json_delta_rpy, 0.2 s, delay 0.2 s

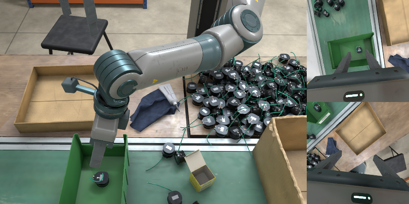R 653 8 290, 0 0 -100, 0 -100 0, 128. L 858 335 170, 25 -14 -96, -72 -69 -9, 56. Camera 993 660 763, -45 -45 -77, -71 70 1

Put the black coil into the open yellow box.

{"right": {"position": {"x": -0.2, "y": 0.3, "z": 0.2}}, "left": {"position": {"x": -0.4, "y": 0.0, "z": -1.5}}}
